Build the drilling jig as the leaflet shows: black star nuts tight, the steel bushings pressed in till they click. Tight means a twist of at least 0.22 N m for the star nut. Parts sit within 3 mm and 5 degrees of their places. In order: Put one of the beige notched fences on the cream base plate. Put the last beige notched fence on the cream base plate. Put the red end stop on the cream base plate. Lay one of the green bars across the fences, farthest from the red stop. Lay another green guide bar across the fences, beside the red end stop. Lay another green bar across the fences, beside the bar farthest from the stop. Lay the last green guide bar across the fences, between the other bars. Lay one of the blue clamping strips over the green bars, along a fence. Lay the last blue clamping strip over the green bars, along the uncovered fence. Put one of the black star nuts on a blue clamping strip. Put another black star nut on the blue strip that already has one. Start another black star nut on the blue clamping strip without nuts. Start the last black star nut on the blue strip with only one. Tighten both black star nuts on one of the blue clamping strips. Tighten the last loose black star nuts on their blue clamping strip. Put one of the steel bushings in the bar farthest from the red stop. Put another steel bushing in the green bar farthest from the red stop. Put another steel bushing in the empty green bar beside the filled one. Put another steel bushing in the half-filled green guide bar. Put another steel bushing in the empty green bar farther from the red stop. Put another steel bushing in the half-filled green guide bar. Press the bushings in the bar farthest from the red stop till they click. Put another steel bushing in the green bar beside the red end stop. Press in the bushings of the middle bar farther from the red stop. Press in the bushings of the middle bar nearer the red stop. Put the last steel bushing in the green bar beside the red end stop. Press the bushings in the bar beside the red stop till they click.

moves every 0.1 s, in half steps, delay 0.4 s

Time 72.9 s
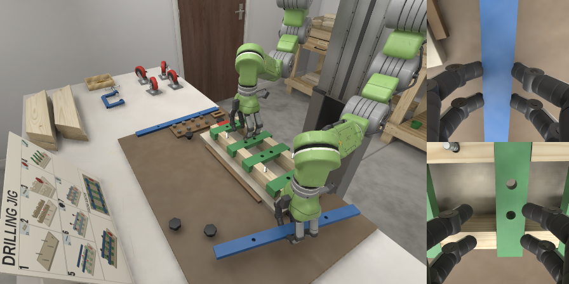C538 R522622429500600500553500415048t519468646i518532646m482532646r482468647e564585488 L547634344500600499521500402023t519519645i518480646m482480645r482519645e602588395

R420514575 L465484612503560499500
R424520580 L465488612503560499500
R428526585 L465488612503562499500
R430526586 L465488612503562499500
R431526587 L463488611502560501500
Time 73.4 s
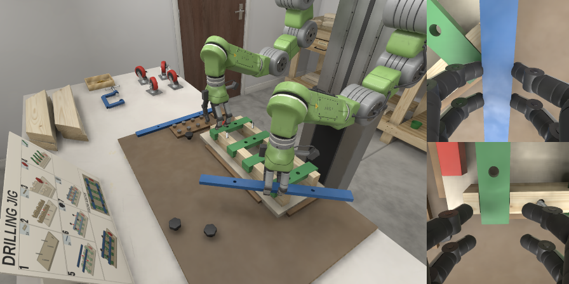C538 R498623445501600500553499415048t519468646i518532646m482532646r482468647e557583488 L538625370500600499472499404023t519519645i518480646m482480645r482519645e603585405

R433526588 L467490606502556501500
R434528586 L471492595501552498500
R433526584 L478492571501540498500
R433526581 L486494547502526501500
R436530571 L496496523
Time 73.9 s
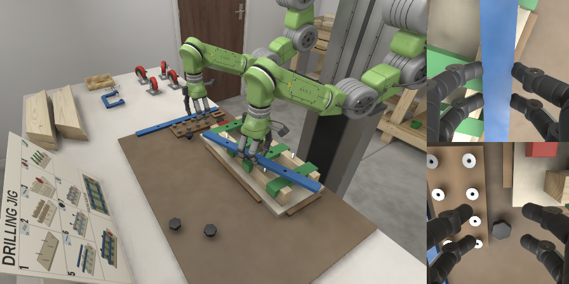C538 R479629467501600500553499415048t519468646i518532646m482532646r482468647e549585492 L528622398500600499427499432023t519519645i518480646m482480645r482519645e601584411

R443534556 L500498507502504501500
R465536535
R487532513 L504498498
R500520500
hold
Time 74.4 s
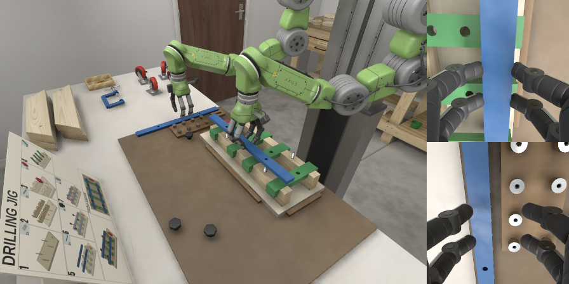C538 R462637487501600500553499415048t519468646i518532646m482532646r482468647e537586496 L524621409500600499414500449023t519519645i518480646m482480645r482519645e598583414

hold
R503500499
hold
hold
L504500498
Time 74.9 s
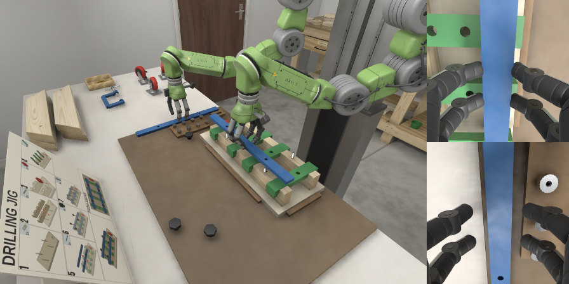C538 R460642489500600500553500415048t519468646i518532646m482532646r482468647e536587496 L525621409500600500414500449023t519519645i518480646m482480645r482519645e598583414

R504498498
L504500498
hold
hold
hold
L503506499
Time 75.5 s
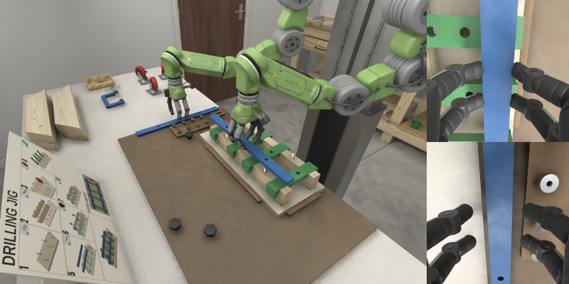C538 R460642488500600500553500415048t519468646i518532646m482532646r482468647e536587496 L525621409500600500414500449023t519519645i518480646m482480645r482519645e598583414

L503512499501500498500
L504514500
L503510499e501500498
L503510499e503500499
L503510499e501504498
L504508500e501506498
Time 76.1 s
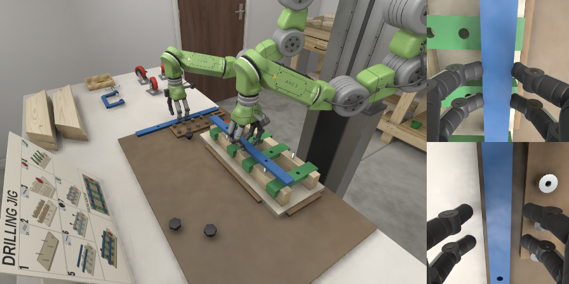C538 R460642488500600500553500415048t519468646i518532646m482532646r482468647e536587496 L525623409501600500414501449023t519519645i518480646m482480645r482519645e598584414

hold
hold
hold
L503508499
L503518499
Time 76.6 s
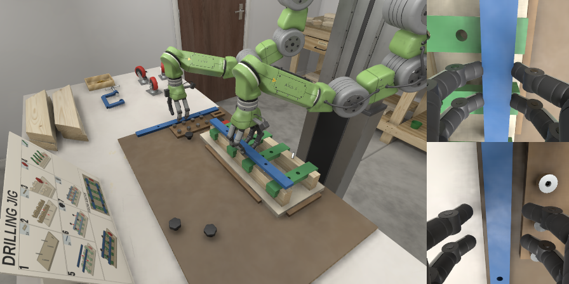C538 R460642488500600500553500415048t519468646i518532646m482532646r482468647e536587496 L525626409501600500414501449023t519519645i518480646m482480645r482519645e598584414

L503520499
L503516499
L503508499
hold
hold
hold
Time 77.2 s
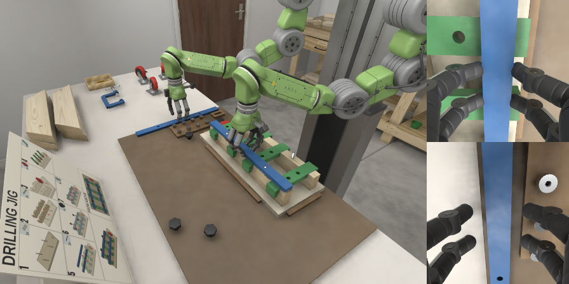C538 R460642488500600500553500415048t519468646i518532646m482532646r482468647e536587496 L525629409501600500414501449023t519519645i518480646m482480645r482519645e599587414

R501498498500502500500t500502501i500498501m500498501r500503500 Lt500479490i500533483m500533483r500469484
R502498497t500507501i500492501m500492501r500509500 L503498499t500492497i500512496m500512496r500488496
R504498498t500511500i500489500m500489500r500513499 L503496499t500501500i500500501m500500501r500500501
Rt500513500i500488500m500488500r500513500 Lt500501500i500499500m500499500r500501500
Rt500513500i500487500m500487500r500513500 Lt500501500i500499500m500499500r500501500
Rt500511500i500488500m500488500r500511500 Lt500501499i500499499m500499499r500501499
